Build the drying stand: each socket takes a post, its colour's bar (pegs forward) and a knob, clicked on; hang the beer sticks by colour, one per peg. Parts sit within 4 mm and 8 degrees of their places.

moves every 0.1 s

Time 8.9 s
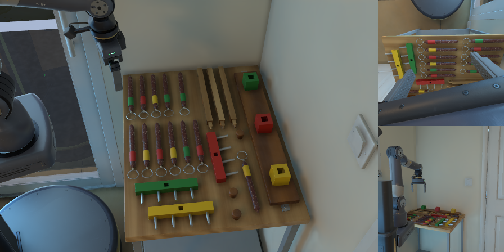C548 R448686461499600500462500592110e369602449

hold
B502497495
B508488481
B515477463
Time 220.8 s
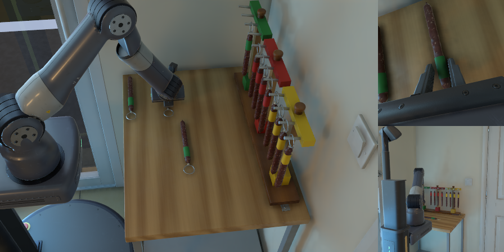C548 R481764516493582557599500512029e454639463

hold
R500499499
R500499499500500500486
hold
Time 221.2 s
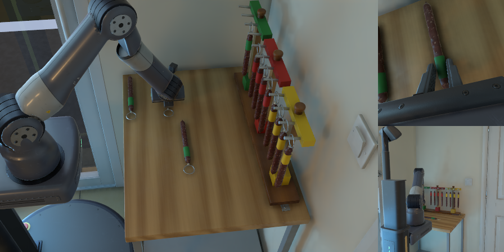C548 R481764516493582557599500512019e454639463

hold
hold
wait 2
R501488500498498497500
R503476501495495494500
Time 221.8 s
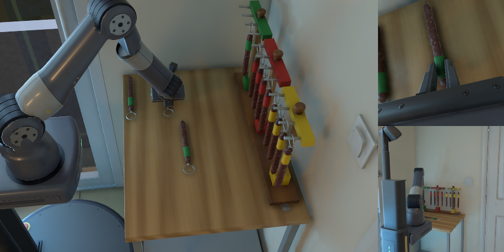C548 R481762516493583556599499513017e453638463

R505474502493492491500
R509478504492490489500
R512481507491489489500
R513482508491490489500
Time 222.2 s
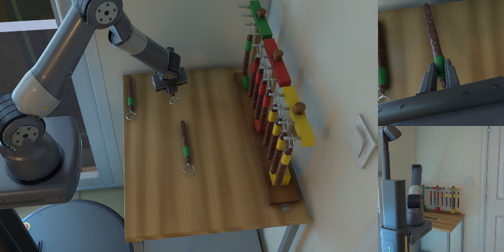C548 R485752518499589545595487528017e446631464

R514482508491490488500
R514482507491489488500
R514482508491489488500
R515482509491490488500
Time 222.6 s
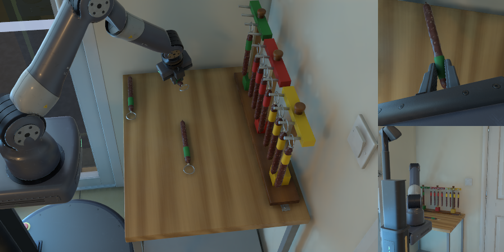C548 R492745522509594533586476545017e441628466

R515483509491490488500
R515483508492489488500
R515483508492489488500
R515482509491490488500
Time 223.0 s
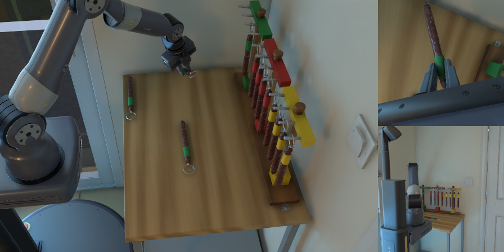C548 R498738526522595522572469562017e438628469

R515482510491490488500
R515482509491490488500
R515482509491490488500
R515482510491489488500
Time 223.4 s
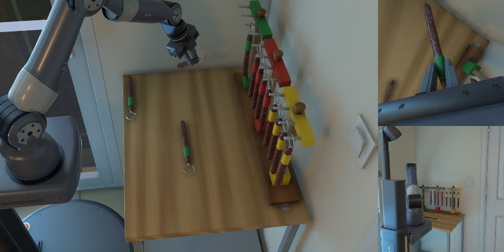C548 R506730531536592513555467577017e436629472

R515482510491489489500
R516481510491489488500
R515481510491490488500
R515481510492490488500
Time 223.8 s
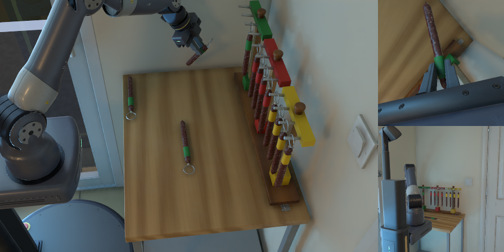C548 R513722536550586508536471589017e435630475

R516482510492490488500
R516482510491489488500
R516481511491489488500
R515481510491490488500
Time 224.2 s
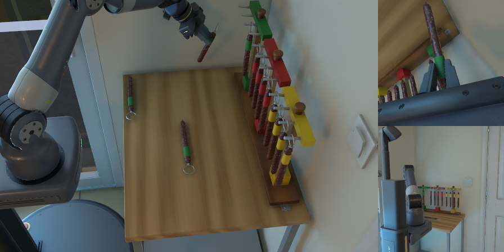C548 R520715541564577506516479596017e434632478

R516481510491490488500
R516482510491490489500
R518483510492489489500
R519485509492489488500
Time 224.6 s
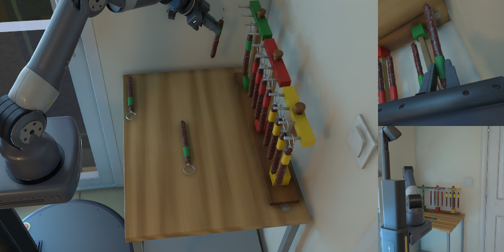C548 R528707546575566507498492600017e435635480

R520490506493492490500
R520493504495494493500
R512497501498497496500
hold
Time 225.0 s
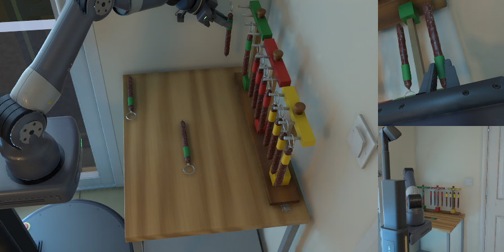C548 R536704548581558509488501599017e438639482

hold
R509499500
R520500502
R525504502
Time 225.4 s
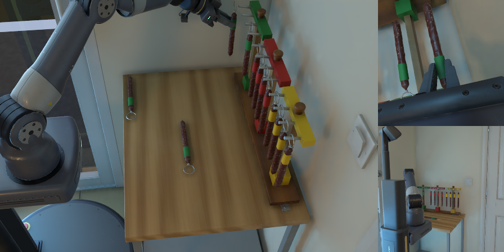C548 R540705548581558509488501599017e441642482

R522505502
R514506500
R506506500500500500512
R501503500
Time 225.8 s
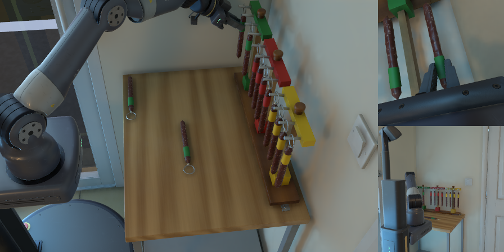C548 R547708549581558509488501599019e445649484

hold
hold
hold
hold
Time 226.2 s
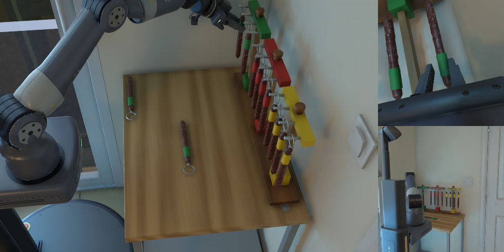C548 R547708549581558509488501599029e445649484

hold
hold
hold
R498499499
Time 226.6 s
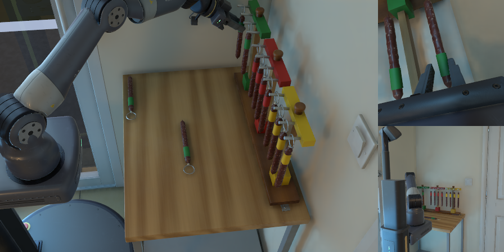C548 R547708549581558509488501599029e445649484

R493498501
R488497503
R490497502
hold
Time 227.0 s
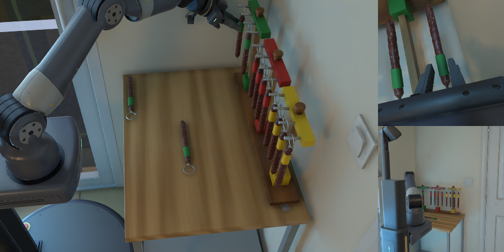C548 R544708551581558509488501599029e443647484

hold
R500499498500500500486
hold
R499499499
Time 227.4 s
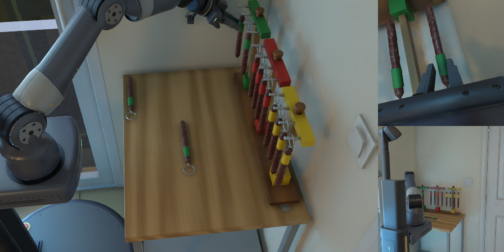C548 R544708550581558509488501599019e443647484

hold
R499498499
R499497499
R500495499
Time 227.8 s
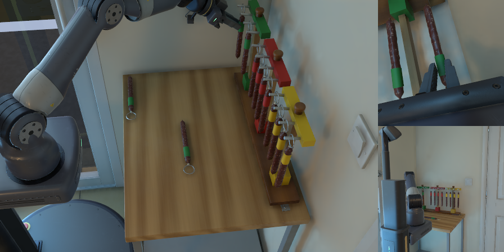C548 R544708551581558509488501599017e443647484

R505497499
R509500499
R507502500
R502502500501500500512
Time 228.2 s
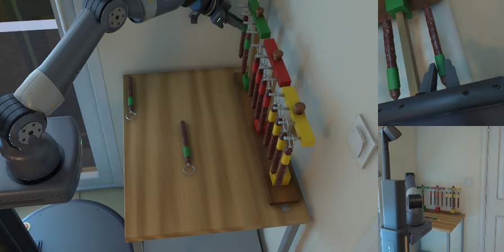C548 R547708551581558509488501599017e445650485

hold
hold
R499499499
hold
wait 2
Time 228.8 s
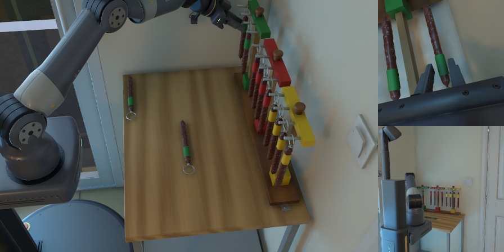C548 R547708551581558510488500599029e445650485

R503500500
R506500501500500500486
R504500500
hold
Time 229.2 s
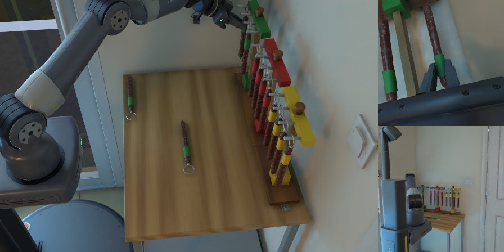C548 R549709551581558509488500599017e446652485

R499498499
hold
R499497499
R499495499
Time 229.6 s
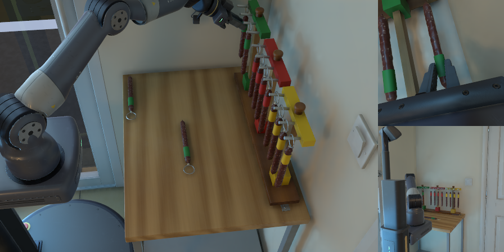C548 R549708551581558509488500599017e446652485

R495495498
R492497498
R494499499
R497502499500500500512
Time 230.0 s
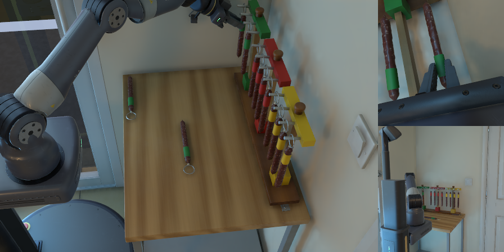C548 R547708551581558509488500599017e445650485

hold
hold
hold
hold
hold
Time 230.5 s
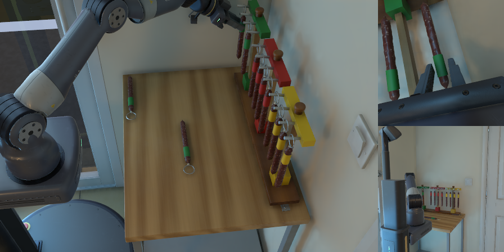C548 R547708551581558509488500599029e445650485

R489493495501501501500
R480490489502503503500
R476494480505506506500
R478504472508509510500
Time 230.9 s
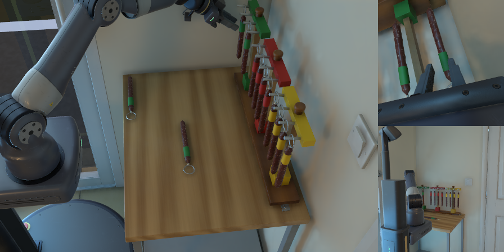C548 R540706547578562508493496600029e441642482

R481509467510511512500
R484512466510511513500
R485513467509511513500
R485513467509511513500
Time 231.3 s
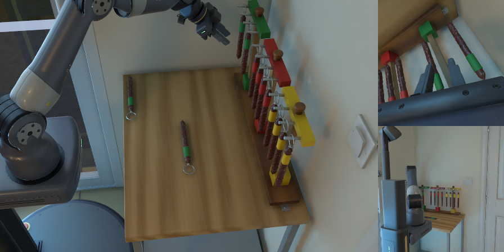C548 R533711533567574506511482598029e439633474

R485514467509511513500
R486514467509511512500
R486514468509511512500
R486514468510511512500
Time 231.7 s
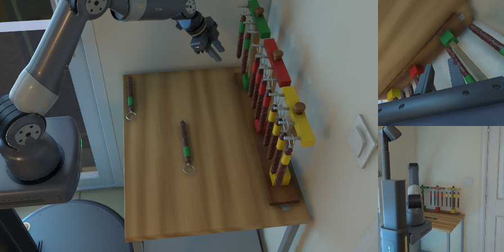C548 R527718519553584507532472591029e439627466

R486514467510511512500
R486513467509511513500
R486513469509511513500
R487514469509511512500
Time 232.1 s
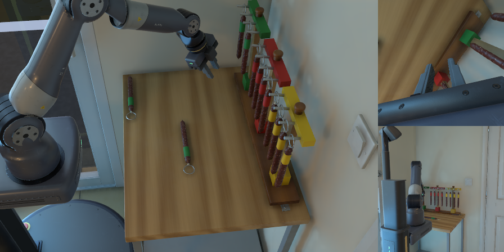C548 R520724505538592513552467579029e440623458

R487513468510511512500
R486513468510511512500
R486513468509511512500
R486513468509511513500
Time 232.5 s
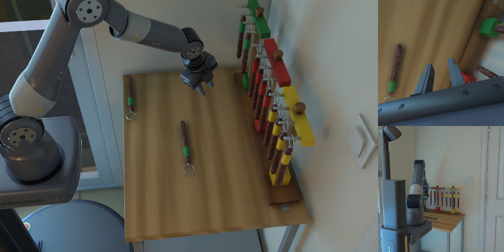C548 R515731492524595521570468563029e442621450

R487513469510511513500
R487513469510511512500
R486513470509510512500
R486513469509510512500
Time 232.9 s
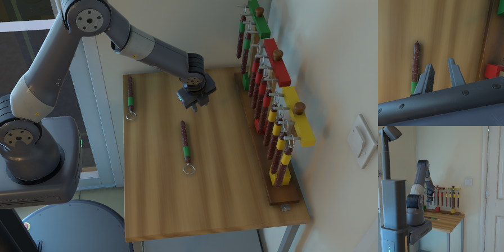C548 R509737479511594533585474546029e445622442

R487513469509511512500
R487513470509511512500
R487513470509511513500
R488514471509511513500
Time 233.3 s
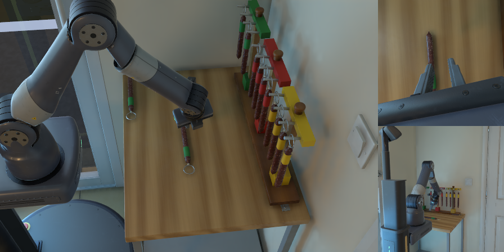C548 R503742466500589545595486528029e450624433

R488516472510511512500
R489517475509510511500
R493517484506507508500
R496516493503504504500
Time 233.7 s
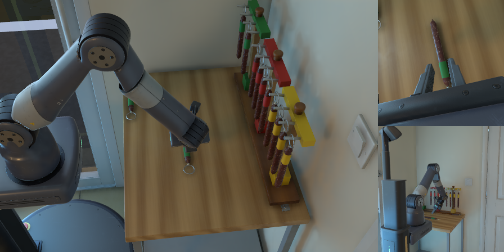C548 R499750456494582557599499513029e457630424

R498509498501501502500
R499502499
hold
hold
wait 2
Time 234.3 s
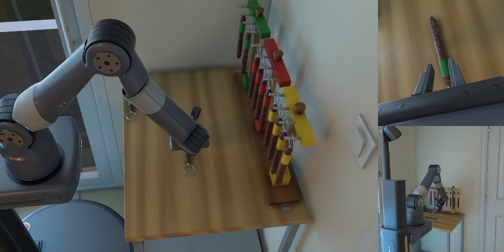C548 R499752455493582557599501512029e459632423

R499500500
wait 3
R500510500
R500520500500501500500
R499522500
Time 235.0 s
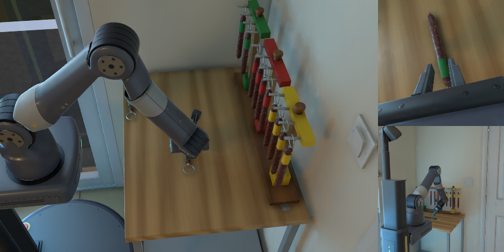C548 R499757456493582557599501511029e462635423

R499518500
R499513500
R500508500
R500504499
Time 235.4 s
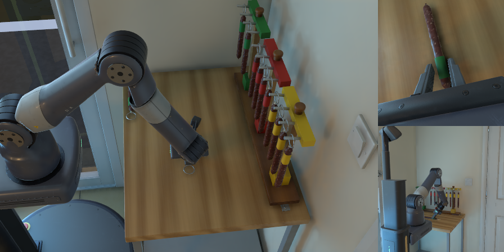C548 R499763456493582557599501511029e465640423

hold
hold
R499499500500500500486
hold
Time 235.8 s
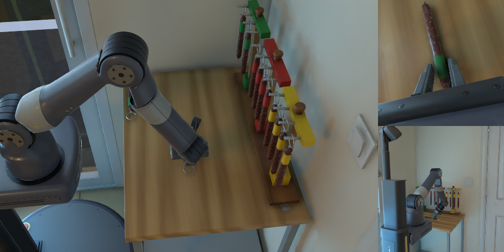C548 R499764456493582557599501511027e465640423

hold
hold
hold
hold
R500487501498497497500
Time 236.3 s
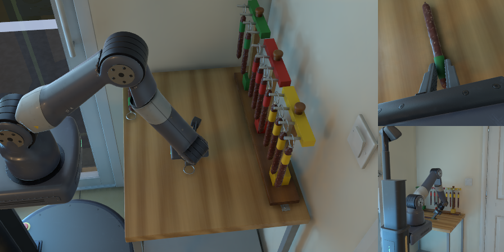C548 R499763456493582557599501511017e465640423

R502475503496495494500
R504474508493492491500
R506478512492490489500
R507481514491490488500
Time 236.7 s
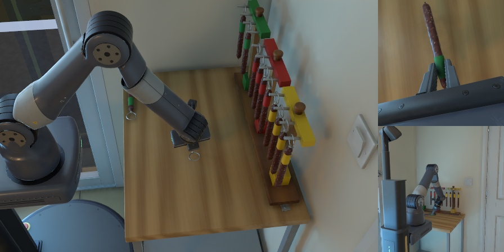C548 R502753460499588547596488525017e458631428

R508482515491490488500
R509482517491489489500
R509483516491490489500
R509483517491490488500
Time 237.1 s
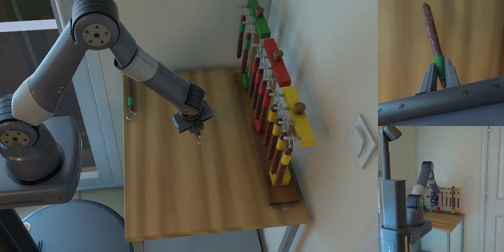C548 R506746467508594534588477542017e451625436

R509483517491489488500
R510483517491489488500
R510483517491490488500
R510483518491490488500
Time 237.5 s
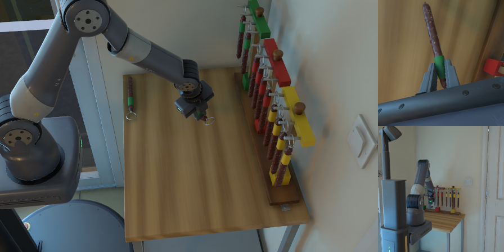C548 R510739474520595523575470559017e444621442

R510483517492490489500
R510482517492489488500
R510482518491489488500
R510482518491490488500
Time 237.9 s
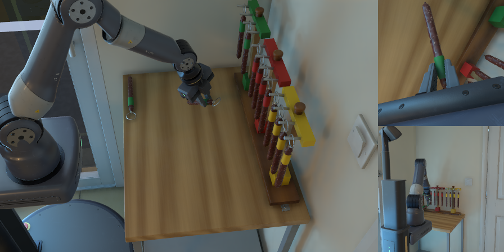C548 R515731483534593515558467575017e440619447

R510482518491490488500
R510482517491490489500
R510482518491490488500
R510482518491490488500
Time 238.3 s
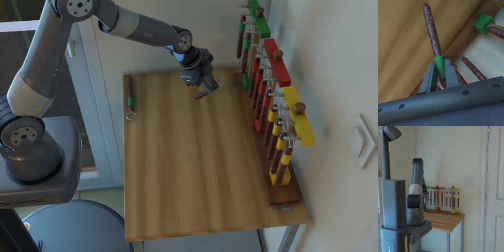C548 R520724491548587508540470587017e436618452

R510482518491489488500
R511481518491489488500
R511481518492490488500
R510482519491490488500
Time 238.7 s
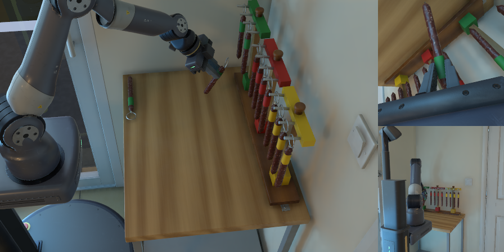C548 R525716499562578506520477595017e434619456

R510482519491490488500
R511481518491489488500
R512481518491489488500
R514482518491490488500
